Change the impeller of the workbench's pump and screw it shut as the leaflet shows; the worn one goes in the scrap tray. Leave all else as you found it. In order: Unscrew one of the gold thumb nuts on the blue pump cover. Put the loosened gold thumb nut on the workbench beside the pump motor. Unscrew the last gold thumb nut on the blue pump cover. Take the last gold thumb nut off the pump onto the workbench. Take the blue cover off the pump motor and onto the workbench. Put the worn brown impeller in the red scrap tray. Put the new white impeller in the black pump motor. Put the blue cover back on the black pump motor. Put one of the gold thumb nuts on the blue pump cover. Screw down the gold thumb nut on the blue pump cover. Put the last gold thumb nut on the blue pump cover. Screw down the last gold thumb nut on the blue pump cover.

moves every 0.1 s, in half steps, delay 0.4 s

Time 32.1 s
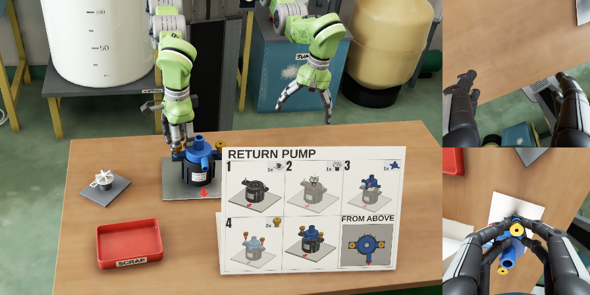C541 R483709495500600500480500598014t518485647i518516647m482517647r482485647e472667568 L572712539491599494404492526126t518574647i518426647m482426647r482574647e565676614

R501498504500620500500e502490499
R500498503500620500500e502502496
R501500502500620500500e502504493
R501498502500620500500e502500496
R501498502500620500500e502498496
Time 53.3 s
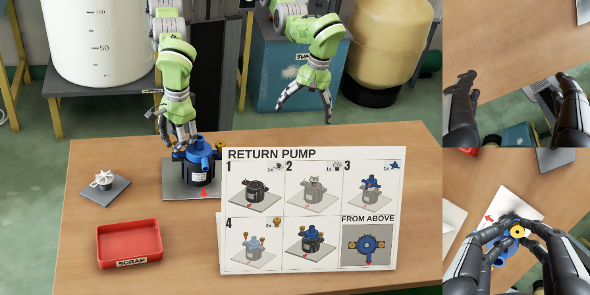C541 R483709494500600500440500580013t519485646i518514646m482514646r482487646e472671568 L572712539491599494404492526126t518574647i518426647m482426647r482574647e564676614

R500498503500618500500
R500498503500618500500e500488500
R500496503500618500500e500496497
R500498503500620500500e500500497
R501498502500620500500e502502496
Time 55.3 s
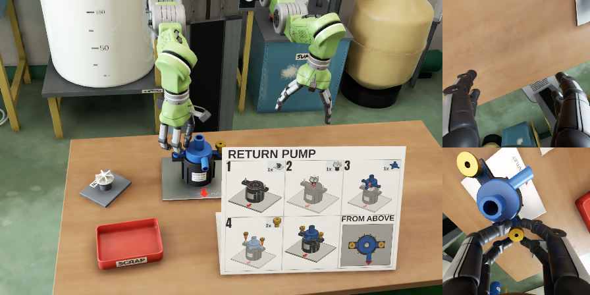C541 R483711494500600501459501409011t518486646i518514646m482514646r482486646e471662570 L572712539491599494404492526126t518574647i518426647m482426647r482574647e564676614

Rt500502500i500498500m500498500r500502500
Rt500505500i500496500m500496500r500504500
Rm500495500r500504500
Rt500505500i500496500m500495500r500504500
Rt500505500i500496500m500495500r500505500
Rt500505500i500496500m500495500r500505500
R501500502500492500500i500496500m500495500r500499500
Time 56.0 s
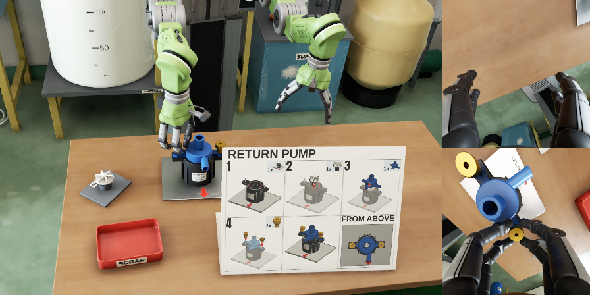C541 R483711494500600500459500409008t518488646i518512646m482512646r482488646e472662570 L572712539491599494404492526126t518574647i518426647m482426647r482574647e564676614

R501500502500450500500t500502499i500498499m500496498r500503498
R501498502500406500500t500505497i500493497m500492496r500508496
R501498502500384500500t500506497i500490496m500491496r500512496
R503498503500380500500
R501496504500380500500
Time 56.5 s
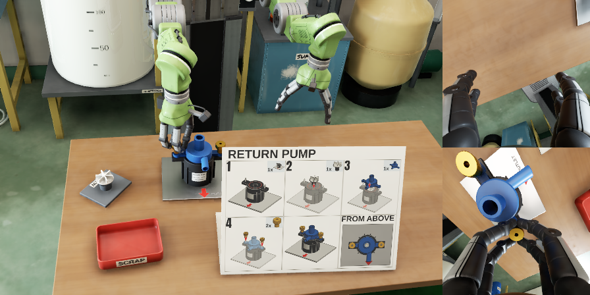C541 R483711494500600500465500406000t519494647i518508647m482508648r482490647e472663570 L572712539491599494404492526126t518574647i518426647m482426647r482574647e564676614

R501496504500380500500
R503498503500382500500m500492496
R503498503500380500500
R500496503500380500500e502504493
R500496503500380500500i500492496e502494496
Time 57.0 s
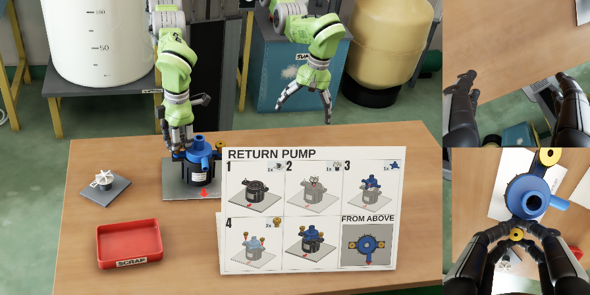C541 R483711494500600500565500424000t519495646i518507647m482505647r482493647e472668569 L572712539491599494404492526126t518574647i518426647m482426647r482574647e564676614

R500498503500380500500e502496496
R501498502500380500500e503500495
R501496502500382500500e503500495
R501496502500382500500e503500497
R500498503498380501500e503500497
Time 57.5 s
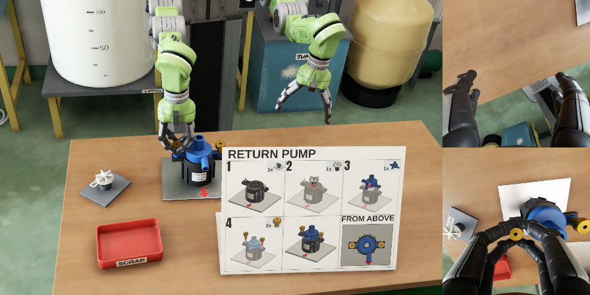C541 R483711494500600500597500526000t519495646i518507647m482505646r482493647e472670568 L572712539491599494404492526126t518574647i518426647m482426647r482574647e564676614

R501498504498380501500e502500499
R501496504500380500500e503500497
R500496503500380500500e502502496
R501498502499380498500
R501496502500388500500
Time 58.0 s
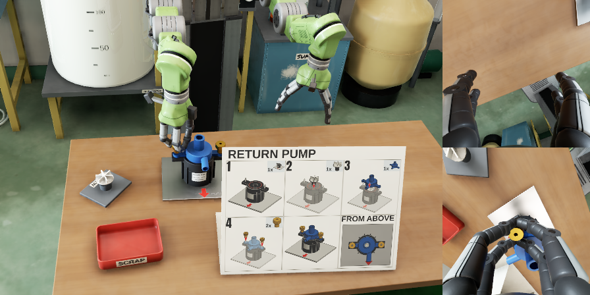C541 R483711494500600500531500595000t519495646i518507646m482505646r482494647e472670568 L572712539491599494404492526126t518574647i518426647m482426647r482574647e564676614

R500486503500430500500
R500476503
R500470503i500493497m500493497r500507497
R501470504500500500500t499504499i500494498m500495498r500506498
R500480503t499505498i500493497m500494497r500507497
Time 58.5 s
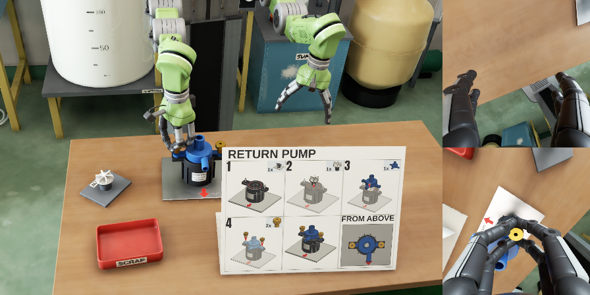C541 R483711494500600500430500571000t519495646i518507646m482506646r482494647e472672567 L572712539491599494404492526126t518574647i518426647m482426647r482574647e564676614

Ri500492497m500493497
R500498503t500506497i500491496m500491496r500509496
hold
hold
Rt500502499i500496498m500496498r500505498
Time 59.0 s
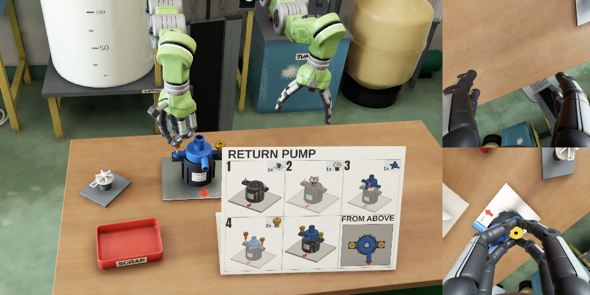C541 R483705494500600500422500562000t519496647i518507646m482506646r482494647e472667566 L572712539491599494404492526126t518574647i518426647m482426647r482574647e564676614

R500496503t500496499i500502499m500503499r500498499
R500492503t500492500i500506500m500507500r500493500
R500490503498508501500t500492500i500506500m500507500r500493500
R500492503500550500500i500505501
R503496503500594500500
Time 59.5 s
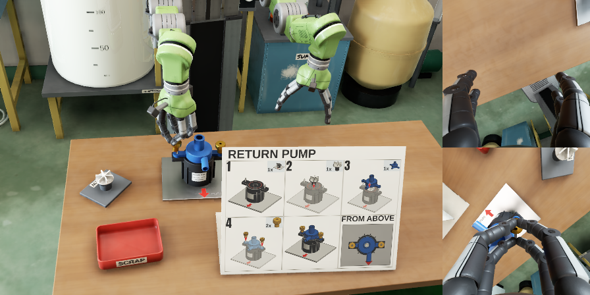C541 R483705494500600500422500563000t519495647i518507646m482506646r482494647e472667567 L572712539491599494404492526126t518574647i518426647m482426647r482574647e564676614

R501500502500616500500
R500506503500620500500
R500506503498620501500
R500506503498620501500
R500506503500620500500e500494500
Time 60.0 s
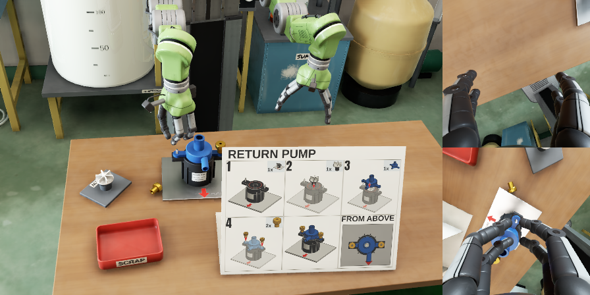C541 R483703494500600500459500591011t519486646i518513646m482513646r482487646e472663568 L572712539491599494404492526126t518574647i518426647m482426647r482574647e564676614

R500508503500620500500e500506497
R500508503500620500500e500504497
R501508502500618500500e500502497
R500512503500620500500e500510497 Le500498497
R500518503500620500500e500508500
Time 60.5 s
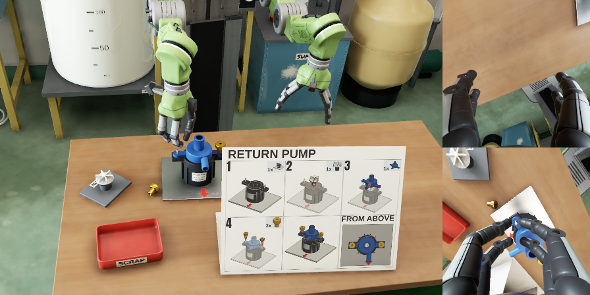C541 R483705494500600500556500583011t519486646i518513647m482514646r482487646e472660569 L572712539491599494404492526126t518574647i518426647m482426647r482574647e564676614

R500520503500620500500e500508500
R500516503500612500500e500502500
R503508503499570498500e500500500
R501500502498526501500e502500499
hold
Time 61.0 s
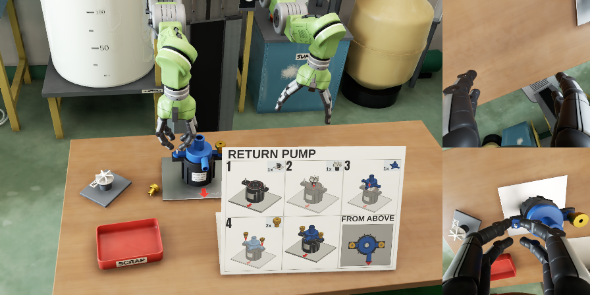C541 R483709494500600501599500486011t519486646i518513647m482514646r482487646e472661569 L572712539491599494404492526126t518574647i518426647m482426647r482574647e564676614

hold
R483500488505496496500t500497500i500504500m500503500r500497500
R463506473509492492500t500492500i500509500m500509500r500491500
R449530462516488487500t500488500i500512500m500512500r500488500
R447554460519486485500
